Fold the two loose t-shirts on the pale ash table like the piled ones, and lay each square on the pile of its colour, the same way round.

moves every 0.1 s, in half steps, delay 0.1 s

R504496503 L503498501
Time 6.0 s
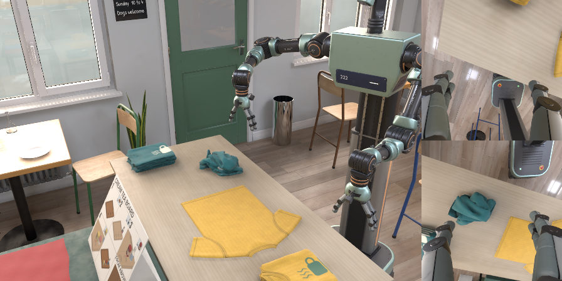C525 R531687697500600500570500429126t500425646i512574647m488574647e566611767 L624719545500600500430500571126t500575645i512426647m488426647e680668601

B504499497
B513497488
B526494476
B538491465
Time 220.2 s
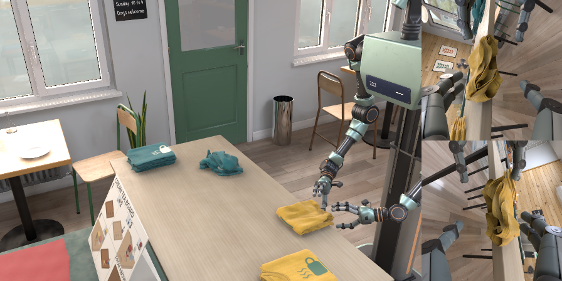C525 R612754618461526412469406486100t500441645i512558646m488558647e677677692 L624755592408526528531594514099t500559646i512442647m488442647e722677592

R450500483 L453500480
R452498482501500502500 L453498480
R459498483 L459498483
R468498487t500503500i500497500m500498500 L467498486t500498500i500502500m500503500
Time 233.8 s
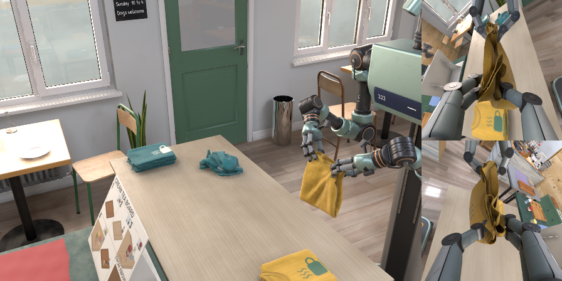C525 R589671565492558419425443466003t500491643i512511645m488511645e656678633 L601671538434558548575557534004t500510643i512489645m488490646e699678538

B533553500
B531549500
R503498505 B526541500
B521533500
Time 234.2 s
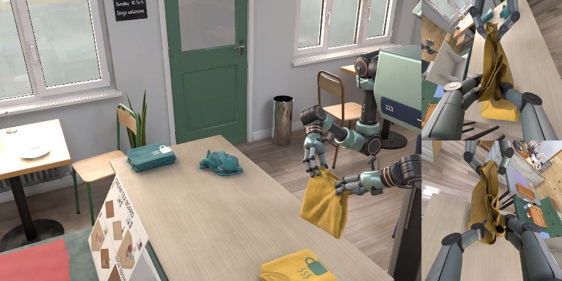C525 R585671539492558419425443466003t500491643i512511645m488511645e653678609 L598671511434558548575557534004t500510643i512489645m488490646e696678515

B516525500
B509515500
hold
hold
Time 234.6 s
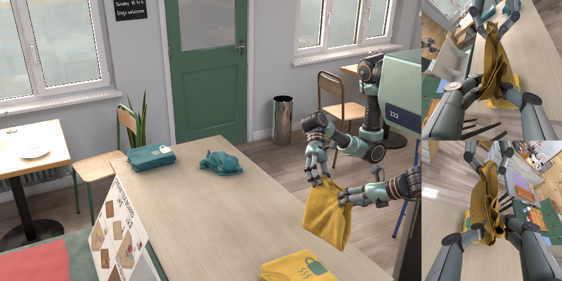C525 R584671528492558419425443466003t500491643i512511645m488511645e652678601 L596671501434558548575557534004t500510643i512489645m488490646e695678506

hold
hold
hold
hold
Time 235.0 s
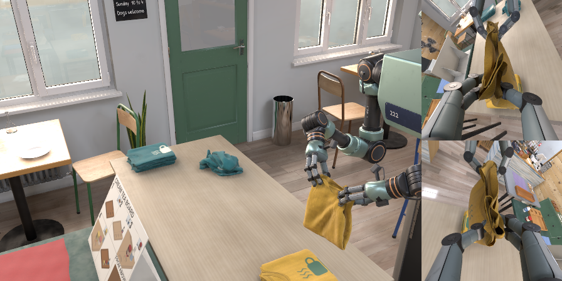C525 R584671530492558419425443466003t500491643i512511645m488511645e652678601 L597671502434558548575557534004t500510643i512489645m488490646e695678506

hold
hold
hold
hold
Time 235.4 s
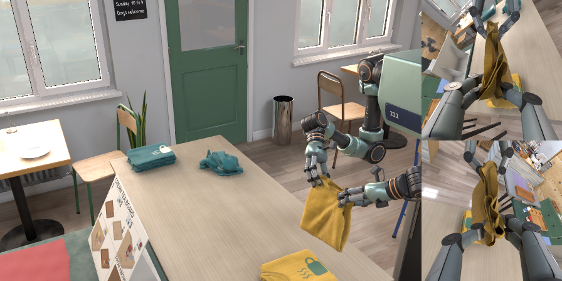C525 R584671529492558419425443466003t500491643i512511645m488511645e652678601 L596671501434558548575557534004t500510643i512489645m488490646e695678506

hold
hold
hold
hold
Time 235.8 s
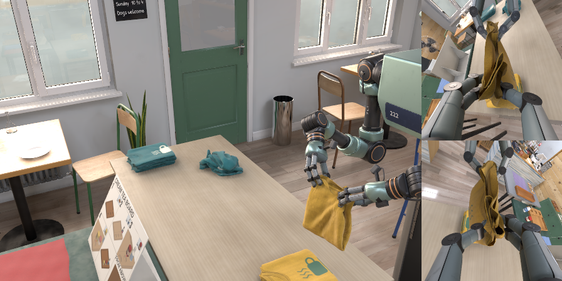C525 R584671529492558419425443466003t500491643i512511645m488511645e652678601 L596671502434558548575557534004t500510643i512489645m488490646e695678506

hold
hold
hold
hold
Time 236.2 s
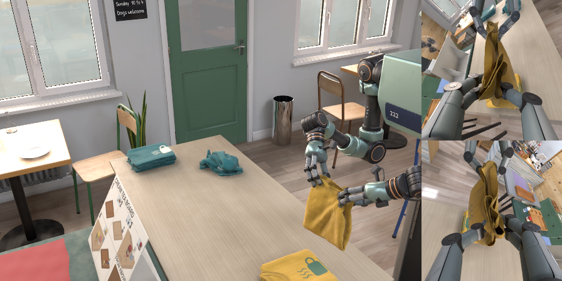C525 R584671529492558419425443466003t500491643i512511645m488511645e652678601 L596671502434558548575557534004t500510643i512489645m488490646e695678506

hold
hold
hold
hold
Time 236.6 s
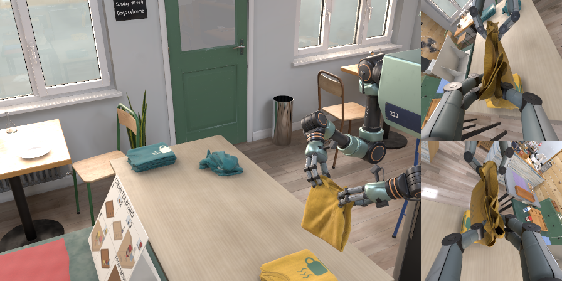C525 R584671529492558419425443466003t500491643i512511645m488511645e652678601 L596671502434558548575557534004t500510643i512489645m488490646e695678506

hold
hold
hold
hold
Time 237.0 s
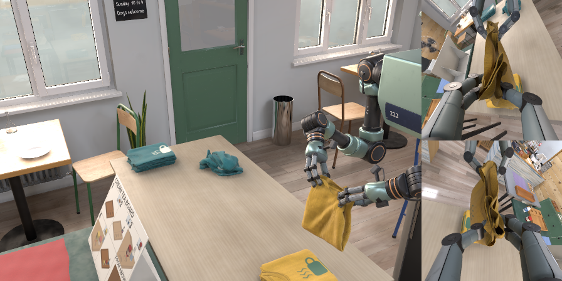C525 R584671529492558419425443466003t500491643i512511645m488511645e652678601 L596671502434558548575557534004t500510643i512489645m488490646e695678506

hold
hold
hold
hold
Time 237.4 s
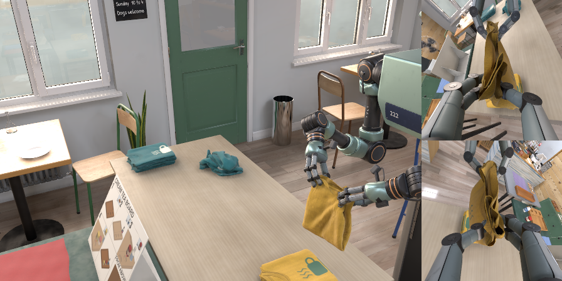C525 R584671529492558419425443466003t500491643i512511645m488511645e652678601 L596671502434558548575557534004t500510643i512489645m488490646e695678506

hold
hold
R503502501 L503502501
R503514501e500516500 L503514501e499516498
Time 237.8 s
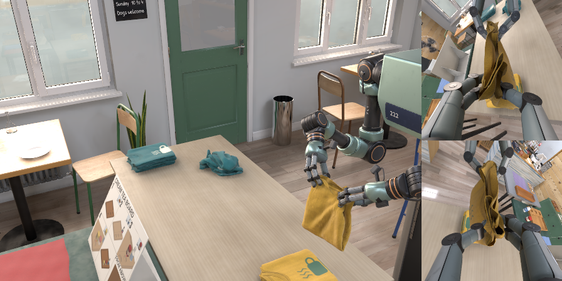C525 R584671529492558419425443466003t500491643i512511645m488511645e652678601 L596671502434558548575557534004t500510643i512489645m488490646e695678506

R503530501e497534499 L503532501e499534498
R501546502e498546501 L503546501e500544500
R500554500e504546503 L500554500e504546500
R503552501e504544503 L500550500e504544500
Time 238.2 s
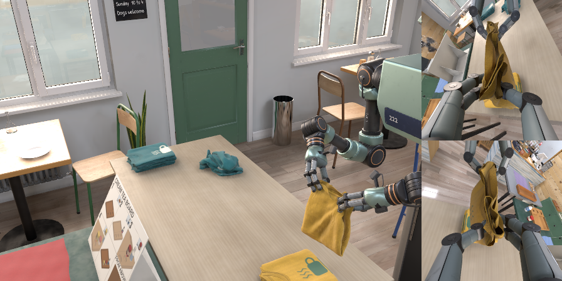C525 R584679529492558419425443466003t500491643i512511645m488511645e653686601 L597679502434558548575557534004t500510643i512489645m488490646e696686506

R503544501e501542502 L503544501e502544499
R503540501e498542501 L503540501e500542500
R503538501e497542499 L503538501e497542499
R503532501e495542498 L503532501e495542498
